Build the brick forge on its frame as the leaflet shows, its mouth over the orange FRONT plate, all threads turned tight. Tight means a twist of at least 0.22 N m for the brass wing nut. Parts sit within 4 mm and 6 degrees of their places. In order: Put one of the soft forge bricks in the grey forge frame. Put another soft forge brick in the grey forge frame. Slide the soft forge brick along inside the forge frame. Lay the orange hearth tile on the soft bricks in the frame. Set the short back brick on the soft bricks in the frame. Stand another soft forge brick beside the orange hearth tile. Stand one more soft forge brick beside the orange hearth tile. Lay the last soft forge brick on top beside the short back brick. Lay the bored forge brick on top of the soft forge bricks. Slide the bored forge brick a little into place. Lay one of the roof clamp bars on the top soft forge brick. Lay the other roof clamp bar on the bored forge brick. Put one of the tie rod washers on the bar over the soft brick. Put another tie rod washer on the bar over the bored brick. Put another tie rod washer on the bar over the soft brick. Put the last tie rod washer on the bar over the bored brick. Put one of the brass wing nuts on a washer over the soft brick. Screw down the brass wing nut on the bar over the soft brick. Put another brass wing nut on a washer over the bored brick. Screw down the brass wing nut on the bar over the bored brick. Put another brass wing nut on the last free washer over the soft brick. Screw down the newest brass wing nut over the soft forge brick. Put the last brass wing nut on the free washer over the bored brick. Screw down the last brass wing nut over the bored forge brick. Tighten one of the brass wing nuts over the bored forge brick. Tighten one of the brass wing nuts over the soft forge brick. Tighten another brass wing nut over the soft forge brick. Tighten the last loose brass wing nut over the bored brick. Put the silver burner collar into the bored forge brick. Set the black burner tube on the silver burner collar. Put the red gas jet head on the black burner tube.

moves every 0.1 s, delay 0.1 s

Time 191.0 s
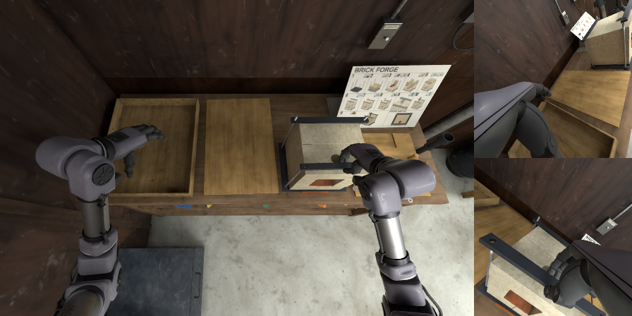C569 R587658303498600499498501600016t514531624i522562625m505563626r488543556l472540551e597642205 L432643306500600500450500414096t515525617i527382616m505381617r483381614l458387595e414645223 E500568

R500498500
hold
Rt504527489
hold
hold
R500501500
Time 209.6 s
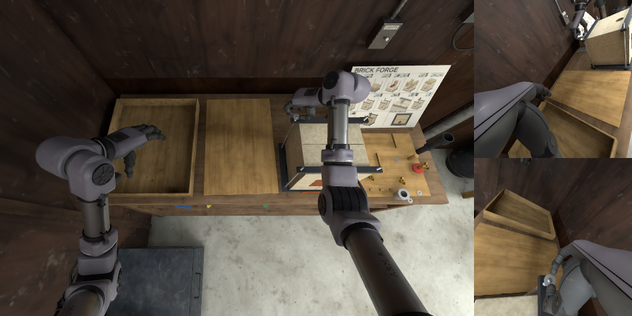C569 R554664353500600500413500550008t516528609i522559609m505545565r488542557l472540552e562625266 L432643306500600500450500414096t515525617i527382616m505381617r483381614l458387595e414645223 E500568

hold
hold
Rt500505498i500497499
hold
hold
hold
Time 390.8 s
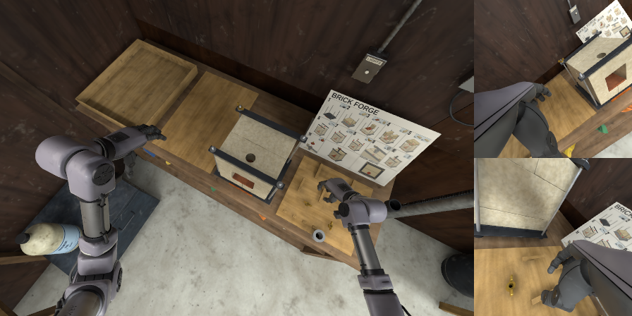C568 R592714295494600499479500598017t515524624i522568625m505544573r489540565l473538559e589645195 L433643309500600500450500414096t515525617i527382616m505381617r483381614l458387595e415645226 E500568

R520508514503513495500t500502500i500497500m500500499r500500499l500500499
R515505511502509496500t500501500i500499500m500499500r500499500l500500499
R507503506i500501500m500499500
Rm500500501r500500501l500500501
hold
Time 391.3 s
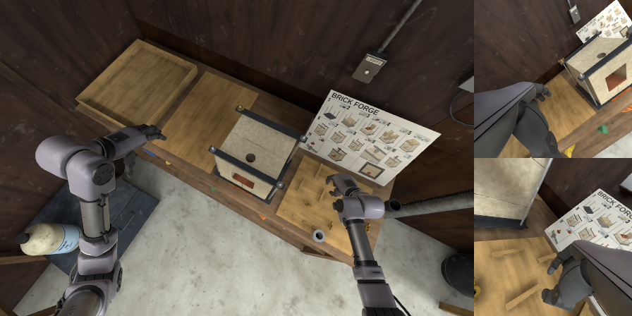C568 R601717301500600503495497600014t515525624i522567625m505543574r489539566l473537559e587647200 L433643309500600500450500414096t515525617i527382616m505381617r483381614l458387595e415645226 E500568

R500500500500501500500
R500500500
hold
B501501499
B503506494
B507515484
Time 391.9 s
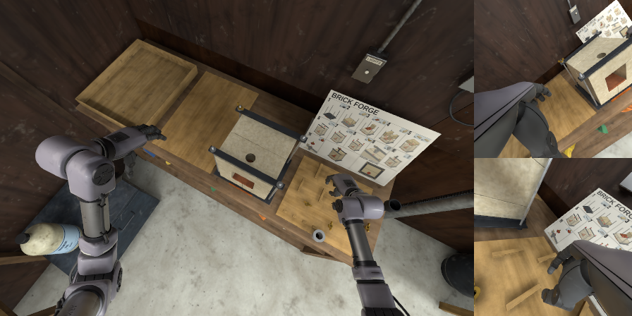C568 R600717301500600503496497600015t515525624i522568625m505543574r489540566l473538560e586647200 L433643309500600500449500414096t515525617i527382616m505381617r483381614l458387595e415645226 E500568

B511526473
B516536463
B521544454
B524550447
B527555441
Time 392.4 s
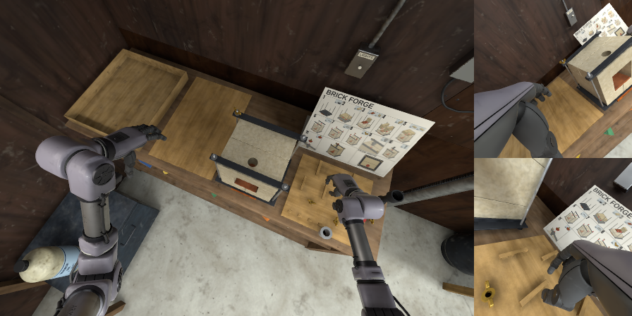C568 R601716302499600503497497600015t515525624i522568625m505543574r489540566l473538560e585646201 L433642312499600500448500414096t515525617i527382616m505381617r483381614l458387595e415644230 E500568

B527557440
B528557439
B528557439
B526554442
B523548449
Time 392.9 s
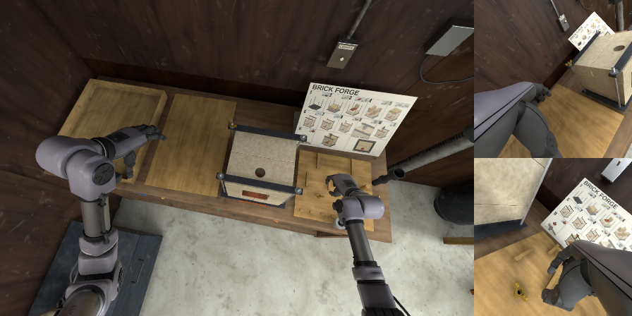C568 R605719300499600503498497600015t515525624i522568625m505543574r489540566l473538560e589649199 L438645311499600500448500415096t515525617i527382616m505381617r483381614l458387595e419647229 E500568

B519540457
B515533465
B510523476
B506513486
hold
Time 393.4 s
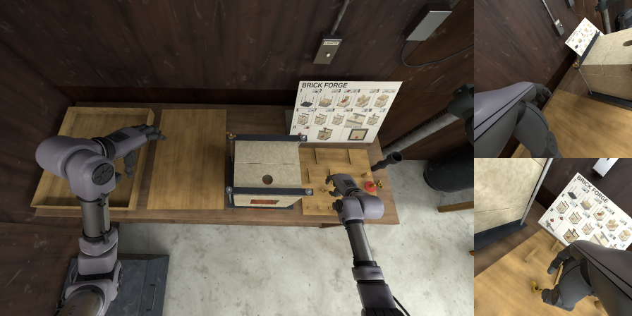C569 R600718301500600503496497600015t515525624i522568625m505543574r489540566l473538560e586648199 L432644308499600500449500414096t515525617i527382616m505381617r483381614l458387595e415646226 E500568

hold
hold
hold
hold
R498511499
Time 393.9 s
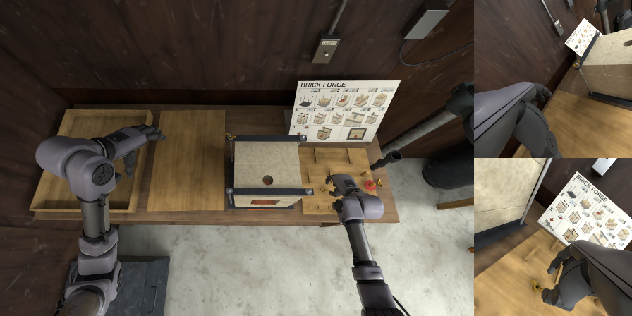C568 R599717304500600503495497600015t515525624i522568625m505543574r489540566l473538560e586647202 L431643310500600500450500413096t515525617i527382616m505381617r483381614l458387595e414645227 E500568

R496521498
R496523498
R498520499
R500511500
R500504500
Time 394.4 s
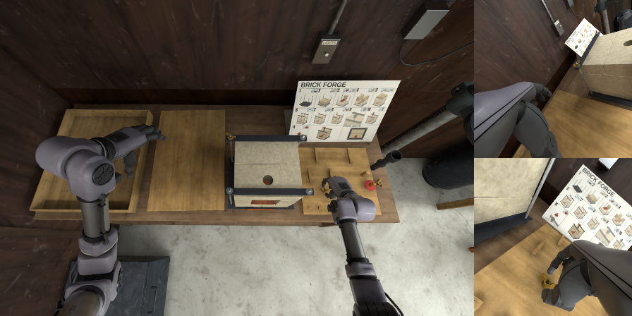C568 R598726303500600503495497600015t515525624i522568625m505543574r489540566l473538560e582649205 L431643310500600500450500413096t515525617i527382616m505381617r483381614l458387595e414645227 E500568

hold
Rt499502500i500499500
Rt499505500i499495500
hold
Rt500505500i500495500
Rt500505500i499495500
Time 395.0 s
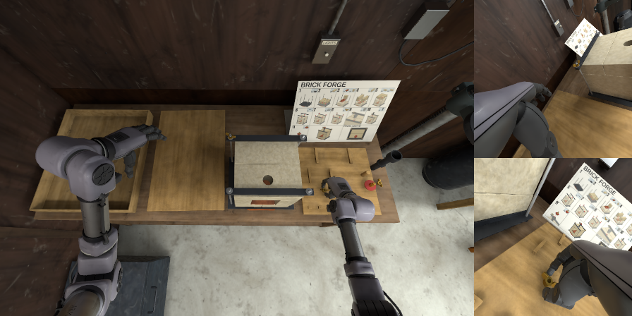C568 R598727303500600503495497600010t515528625i522563626m505543574r489540566l473538560e582649206 L431643310500600500450500413096t515525617i527382616m505381617r483381614l458387595e414645227 E500568

Rt500505500i499495500
Rt500505500i499495500
Ri500498500
Rt501506498i500495498m500500499r500500499l500500499
Rt501510497i499491497m500500497r500500497l500500498
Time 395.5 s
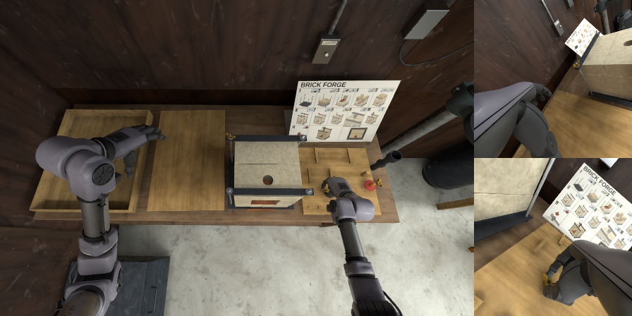C568 R598727303500600503495497600005t515531625i521559626m505543574r489540566l473538560e582649206 L431643310500600500450500413096t515525617i527382616m505381617r483381614l458387595e414645227 E500568

Rt501513495i499488495l500500497
Rt501512496m500500497r500500497
Rt502512497i499488496m500500497r500500497l500500498
Rm500500497l500500498
Rt504512497m500500497r500500497l500500498
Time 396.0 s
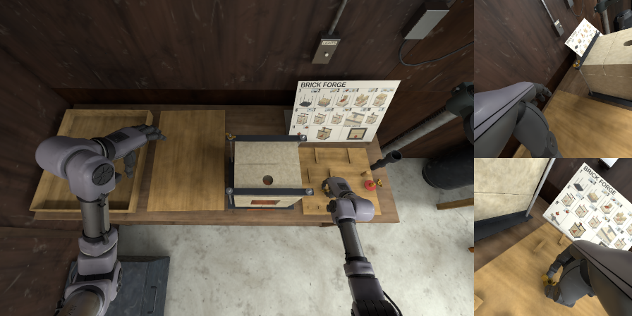C568 R598727303500600503495497600003t513533624i521558626m505544570r489540562l473538556e581649206 L431643310500600500450500413096t515525617i527382616m505381617r483381614l458387595e414645227 E500568

hold
R500498499i499488495m500500497r500501497l500501498
R500496500
R500495500m500500497r500501498l500501498
R500494500
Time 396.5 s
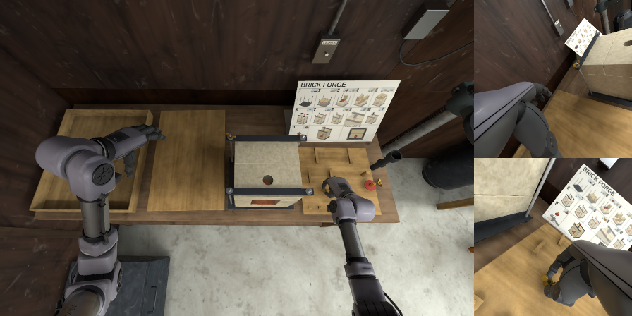C568 R598726303500600503495497600003t514533624i521558625m505544566r488541558l473538553e582649205 L431643310500600500450500413096t515525617i527382616m505381617r483381614l458387595e414645227 E500568

Rm500501498r500501498l500501498
hold
hold
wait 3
R500496501
R500490501
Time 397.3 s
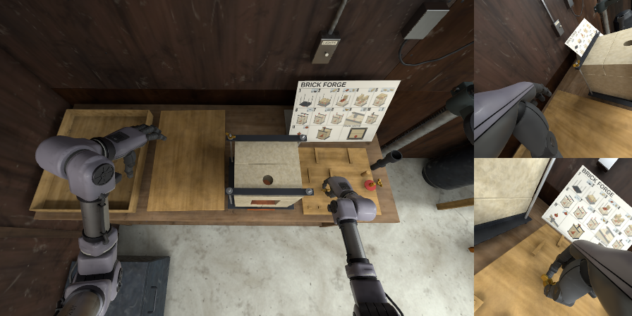C568 R598725303500600503495497600003t514533624i521558625m505545563r488542556l472539551e582648204 L431643310500600500450500413096t515525617i527382616m505381617r483381614l458387595e414645227 E500568

R500480500
R500471500
R499461501
R498453503
R498451504
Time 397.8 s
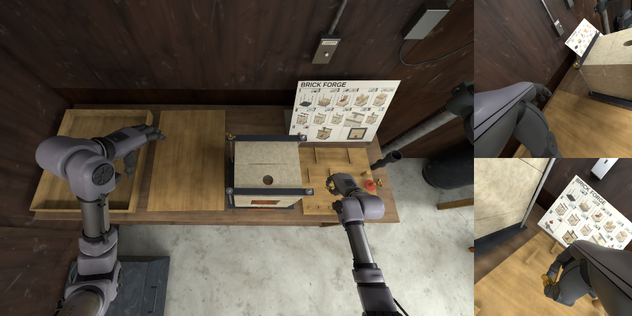C568 R597712304500600503495497600003t514533624i521558625m505545563r488542556l472539551e587647200 L431643310500600500450500413096t515525617i527382616m505381617r483381614l458387595e414645227 E500568

R498451505
R497451506
R496450507500501500500
R495450509
R494452510
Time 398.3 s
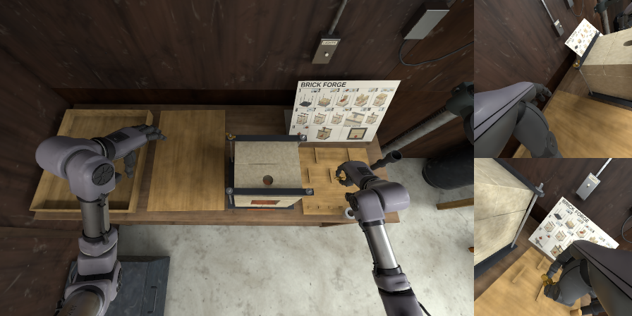C568 R596684307500600504496496600003t514533624i521558625m505545563r488542556l472539551e597642199 L431643310500600500450500413096t515525617i527382616m505381617r483381614l458387595e414645227 E500568

R494451512t505513497m500500499r500501500l500501500
R494452512499501501500
R493452512
R493455512500501500500
R495464510
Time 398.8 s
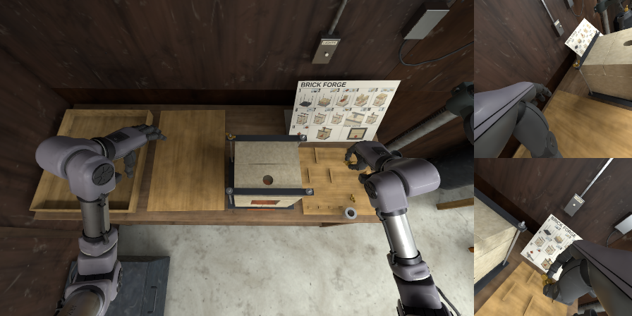C568 R592657313500600503497497600004t516532625i521558625m505545563r488543556l472540551e604638211 L431643310500600500450500413096t515525617i527382616m505381617r483381614l458387595e414645227 E500568

R496474507t502513496
R498487503
R499496501
hold
hold
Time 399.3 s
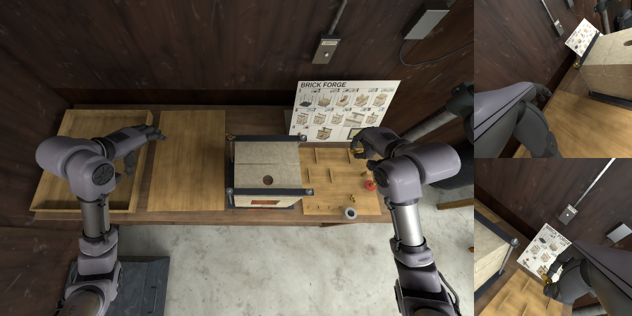C568 R590645316500600503497497600003t515533625i521558625m505545563r488543556l472540551e603637219 L431643310500600500450500413096t515525617i527382616m505381617r483381614l458387595e414645227 E500568

hold
B496505505
B490514512
B482524521
B476533529
B470541535
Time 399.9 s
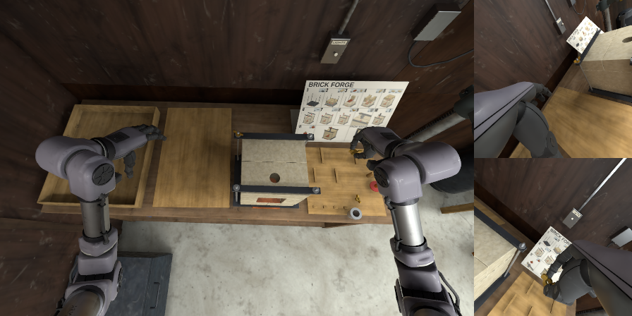C568 R588645314500600503496497600003t515533625i521558625m505545563r488543556l472540551e602637217 L429643306500600500451500413096t515525617i527382616m505381617r483381614l458387595e413645223 E500568

B466547539
B463550543
B461551545
B462549543
B464547541
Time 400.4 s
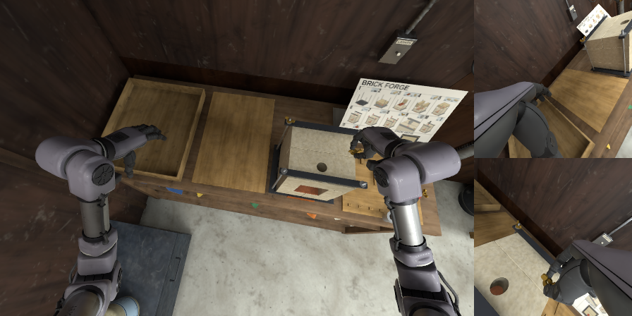C568 R593644317500600503498497600003t515533625i521558625m505545563r488543556l472540551e602636220 L433642311500600500450500413096t515525617i527382616m505381617r483381614l458387595e413644225 E500568

B468543537
B473537532
B478530526
B485521518
B493510509
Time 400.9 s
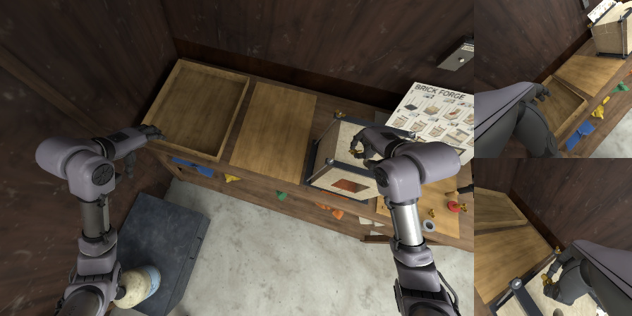C569 R591647314500600503497497600003t515533625i521558625m505545563r488543556l472540551e605638217 L432644307500600500451500413096t515525617i527382616m505381617r483381614l458387595e416646224 E500568

hold
hold
hold
hold
hold
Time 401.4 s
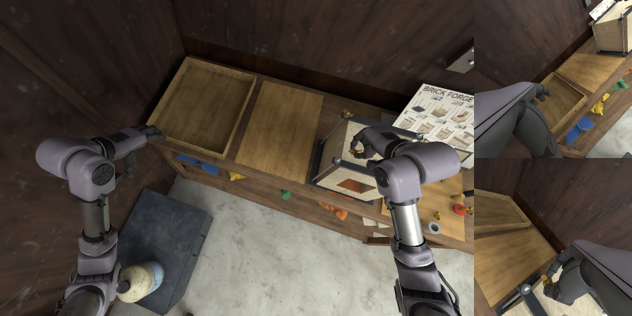C569 R592645312500600503498497600003t515533625i521558625m505545563r488543556l472540551e604637216 L432643308500600500450500414096t515525617i527382616m505381617r483381614l458387595e415645225 E500568

hold
R498510500
R497520500
R497521499
R499516499
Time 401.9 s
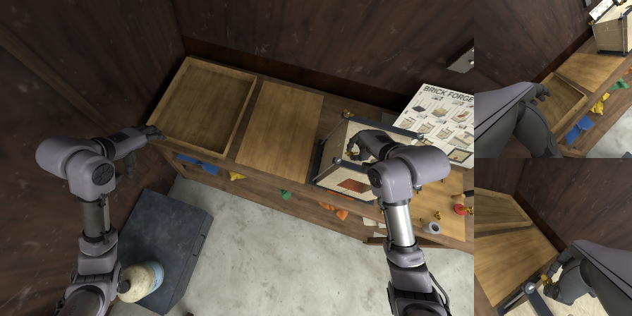C569 R591651312500600503498497600003t515533625i521558625m505545563r488543556l472540551e601639214 L432643308500600500450500414096t515525617i527382616m505381617r483381614l458387595e415645225 E500568

R500509500
R500505500
hold
R500501500
hold
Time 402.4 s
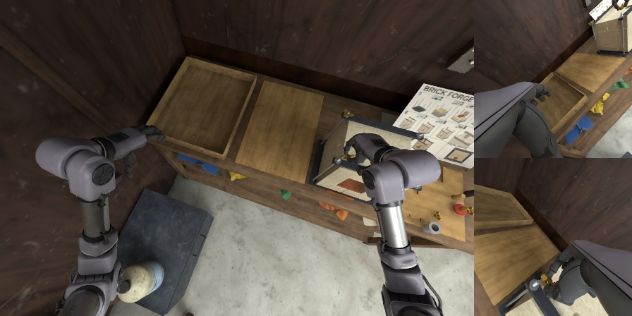C569 R591654312500600503498497600003t515533625i521558625m505545563r488543556l472540551e598641212 L432643308500600500450500414096t515525617i527382616m505381617r483381614l458387595e415645225 E500568

hold
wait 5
R495501500
R490503500
R491505500
R496504499
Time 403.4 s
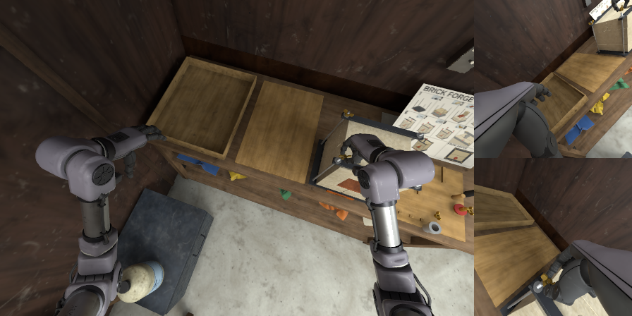C569 R588655312500600504498496600003t515533625i521558625m505545563r488543556l472540551e594643213 L432643308500600500450500414096t515525617i527382616m505381617r483381614l458387595e415645225 E500568

hold
R500501500
hold
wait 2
R499501500
R499502500
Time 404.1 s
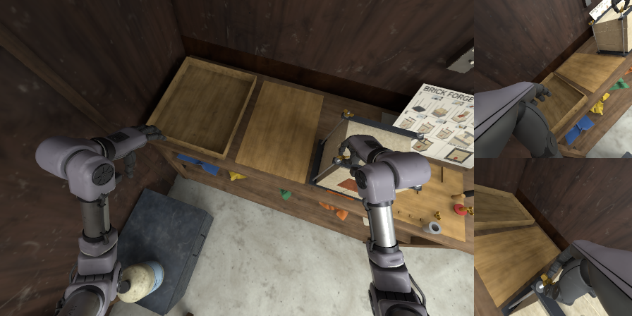C569 R588656312500600503498497600003t515533625i521558625m505545563r488543556l472540551e592644213 L432643308500600500450500414096t515525617i527382616m505381617r483381614l458387595e415645225 E500568

R500503500
hold
R500502500
R500502500
R500502500
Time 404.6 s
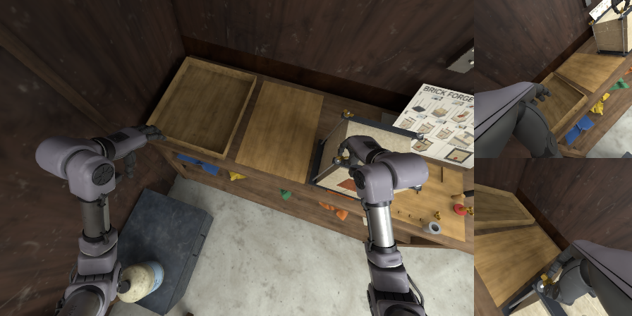C569 R588658312500600503498497600003t515533625i521558625m505545563r488543556l472540551e591644212 L432643308500600500450500414096t515525617i527382616m505381617r483381614l458387595e415645225 E500568

R500502500
R500503500
R500503500
R500503500
R500505500
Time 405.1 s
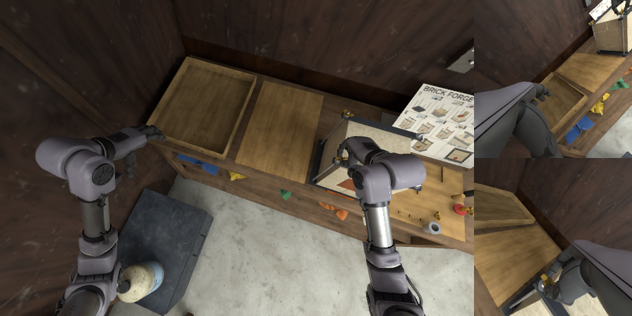C569 R588659312500600503498497600003t515533625i521558625m505545563r488543556l472540551e591645212 L432643308500600500450500414096t515525617i527382616m505381617r483381614l458387595e415645225 E500568

R500506500
R500505500
hold
R500499500
hold
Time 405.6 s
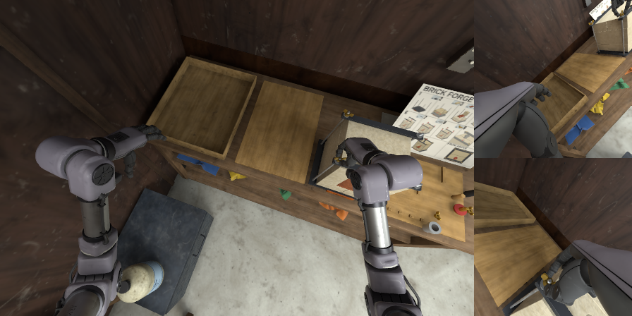C569 R588661312500600503498497600003t515533625i521558625m505545563r488543556l472540551e590645211 L432643308500600500450500414096t515525617i527382616m505381617r483381614l458387595e415645225 E500568

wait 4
Rt501508498i499493498
R501500500t500501500i500499500
Rt500499500i500501500
hold
Rt500499500i500501500
Rt500499500
Rt500496500i500504500
Rt501493499i501507499m500499505r500498504l500499503
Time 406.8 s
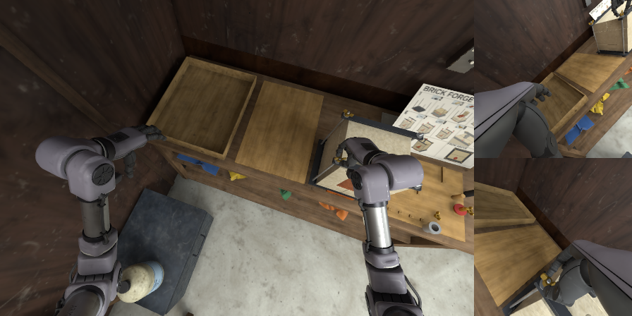C569 R588661312500600503498497600007t514531625i522561626m505545563r488543556l472540551e590645211 L432643308500600500450500414096t515525617i527382616m505381617r483381614l458387595e415645225 E500568

Rt501491500i501510500m500499506r500497506l501498505
Rt500490500i501511500m500500506r500497507l501498506
Rt500493500m500500506r500499506l500499505
Rm500500506r500500504l500499503
hold
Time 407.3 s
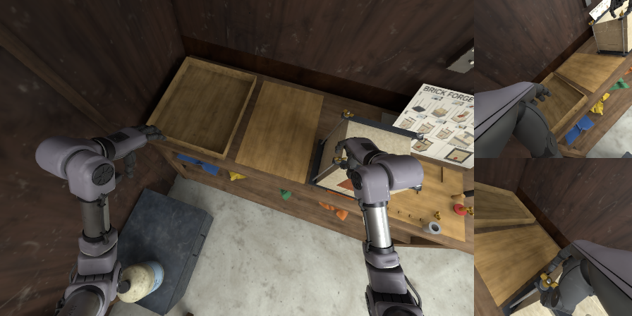C569 R588661312500600503498497600025t515519625i523574626m505544571r489540564l473538558e590645211 L432643308500600500450500414096t515525617i527382616m505381617r483381614l458387595e415645225 E500568

Rr500500501l500500501
R501499498r500500501
R503497493498501500500
R507496490496501500500
R510497491
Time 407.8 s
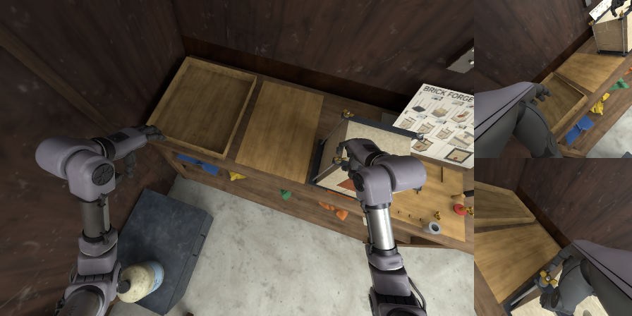C569 R589660310500600502499498600026t515518624i523575626m505544574r489540566l473538559e592644211 L432643308500600500450500414096t515525617i527382616m505381617r483381614l458387595e415645225 E500568

R511499492
R510500490
R506500489
R503500488
R499501488i500496500
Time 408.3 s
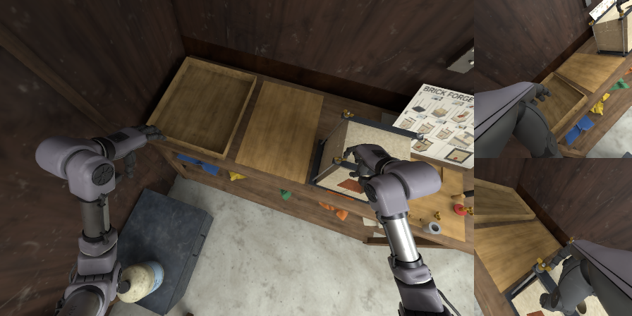C569 R593659305500600500499500600028t515518624i523578626m505544574r489540566l473538559e604638204 L432643308500600500450500414096t515525617i527382616m505381617r483381614l458387595e414645225 E500568

R496501488i500495499
R492501490i499494499
R490500494i499493499
R488500499
R487500503i500496500
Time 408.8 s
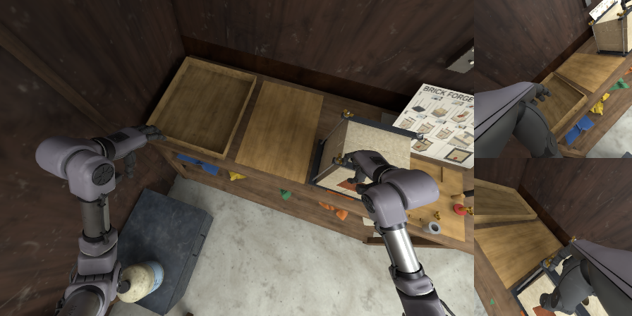C569 R590659300500600500500500600026t515518624i523574625m505544574r489540566l473538559e604637199 L432643308500600500450500414096t515525617i527382616m505381617r483381614l458387595e414645225 E500568

R487501506
R489501509
R492501511i500502500
R495500513i500504501
R499500513500499500500i501506501
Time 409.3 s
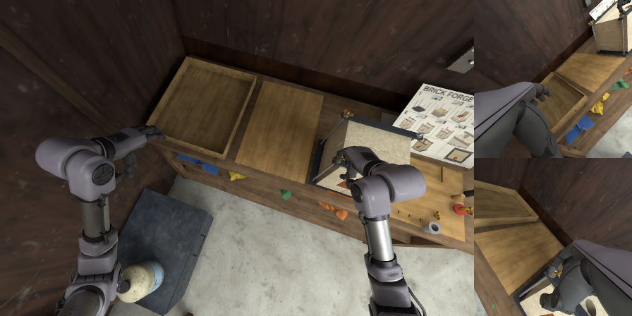C569 R585659304500600500500500600023t515518624i522568625m505544574r489540566l473538559e591645205 L432643308500600500450500414096t515525617i527382616m505381617r483381614l458387595e415645225 E500568

R504500512i501508501
R508501509i501508501
R511500507i501508501
R513500503i501506500
R514500498i500505500
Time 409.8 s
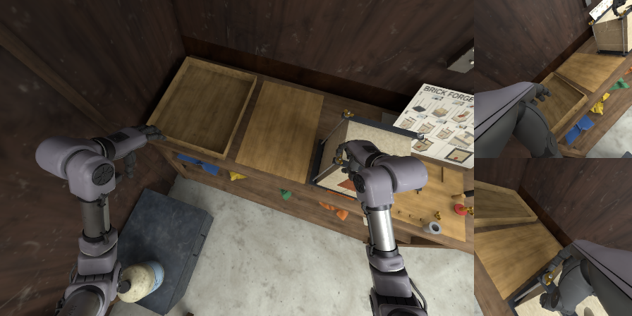C569 R587660309499600500499500600025t515518624i523574626m505544574r489540566l473538559e592644210 L432643308500600500450500414096t515525617i527382616m505381617r483381614l458387595e415645225 E500568

R513500494
R511500491i500499500
R508500489
R504500487i500495500
R500501487i499494500
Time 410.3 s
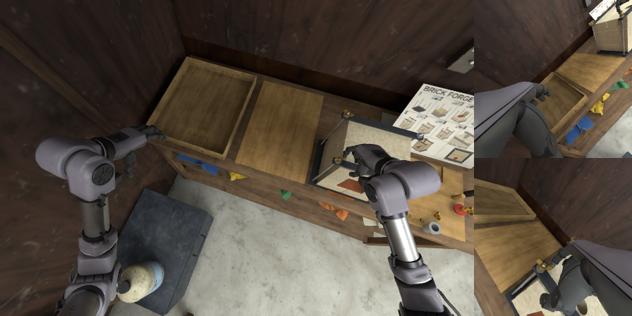C569 R593659305500600500499500600029t515518624i524581626m505544574r489540566l473538559e604637204 L432643308500600500450500414096t515525617i527382616m505381617r483381614l458387595e414645225 E500568

R496501488i499492500
R492500490i499491499
R489500494i499492499
R488501498i499493499
R487501502
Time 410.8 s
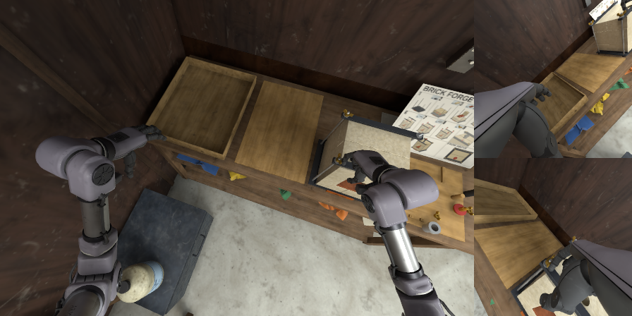C569 R590660300500600500499500600025t515518624i523574625m505544574r489540566l473538559e604637199 L432643308500600500450500414096t515525617i527382616m505381617r483381614l458387595e414645225 E500568

R488500505
R489500509i500501500
R492501512i500503500
R495501513i500505501
R499500513i501507501
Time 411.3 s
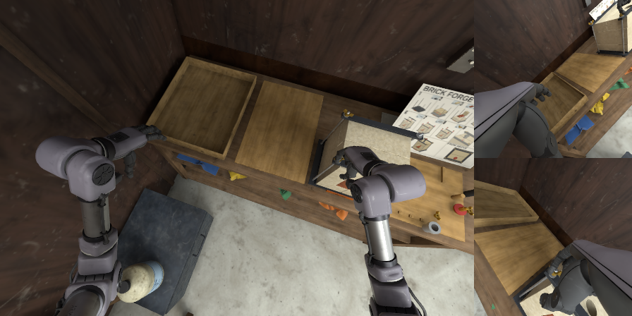C569 R585660304500600500499500600022t515518624i522568624m505544574r489540566l473538559e591645205 L432643308500600500450500414096t515525617i527382616m505381617r483381614l458387595e415645225 E500568

R504500512i501508501
R508500510i501509501
R511500506i501508501
R513500502i501506501
R513501498
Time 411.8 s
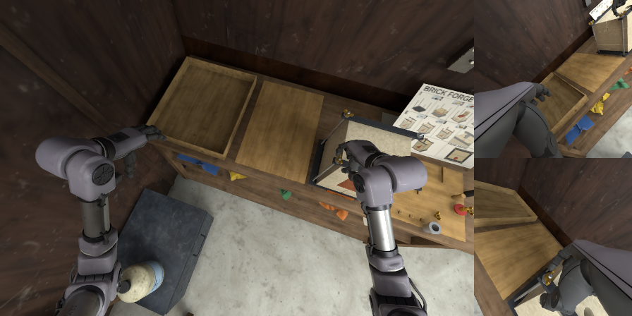C569 R588660309499600500498500600026t515518624i523576626m505544574r489540566l473538559e592644210 L432643308500600500450500414096t515525617i527382616m505381617r483381614l458387595e415645225 E500568

R513500494
R511500491i500499500
R508500488i500497500
R504500487i500495499
R500501487i499494499
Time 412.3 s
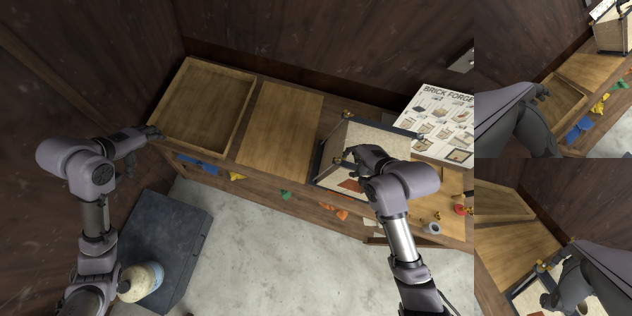C569 R593660305500600500499500600029t515518624i524581626m505544574r489540566l473538559e604638204 L432643308500600500450500414096t515525617i527382616m505381617r483381614l458387595e414645225 E500568

R496501488i499492499
R492500490i499492499
R489500494i499492499
R487501498i499493499
R487501502
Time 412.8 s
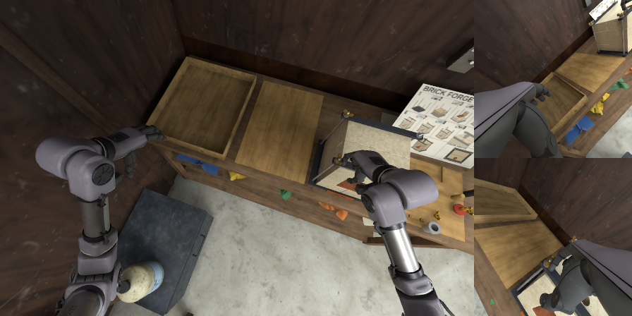C569 R590660300500600500499500600025t515518624i523574625m505544574r489540566l473538559e604637199 L432643308500600500450500414096t515525617i527382616m505381617r483381614l458387595e414645225 E500568

R488500506i500498500
R490500509i500501501
R492501511i500503501
R495501513i500505501
R499501513i501507501
